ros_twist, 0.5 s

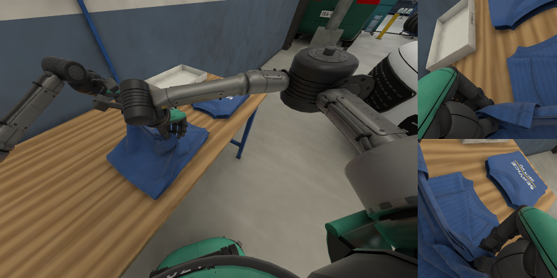R 465 9 167, 0 0 -100, 91 -42 0, 0, tips 16 37 125, 22 52 126, 6 52 125, -13 47 122, -28 49 109. L 618 141 167, 0 1 -100, -83 55 1, 0, tips 14 -37 125, 22 -53 126, 3 -51 126, -13 -47 122, -27 -49 110. Base. Head -15 42. Camera 130 -24 507, 64 -19 -75, -26 -97 3

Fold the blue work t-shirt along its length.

right_twist: {linear: {x: 0.000, y: 0.000, z: 0.000}, angular: {x: 0.00, y: 0.00, z: 0.00}}
right_gripper: {position: 0.000}
right_thumb: {thumb_x: 0.000, thumb_y: 0.000, thumb_z: 0.000}
right_index: {index_x: 0.000, index_y: 0.000, index_z: 0.000}
right_middle: {middle_x: 0.000, middle_y: 0.000, middle_z: 0.000}
right_ring: {ring_x: 0.000, ring_y: 0.000, ring_z: 0.000}
right_little: {little_x: 0.000, little_y: 0.000, little_z: 0.000}
left_twist: {linear: {x: 0.000, y: -0.001, z: 0.000}, angular: {x: 0.00, y: 0.00, z: 0.00}}
left_gripper: {position: 0.000}
left_thumb: {thumb_x: 0.000, thumb_y: 0.000, thumb_z: 0.000}
left_index: {index_x: 0.000, index_y: 0.000, index_z: 0.000}
left_middle: {middle_x: 0.000, middle_y: 0.000, middle_z: 0.000}
left_ring: {ring_x: 0.000, ring_y: 0.000, ring_z: 0.000}
left_little: {little_x: 0.000, little_y: 0.000, little_z: 0.000}
cmd_vel: {linear: {x: 0.058, y: -0.067}, angular: {z: -0.001}}
head: {pan: 0.00, tilt: 0.00}
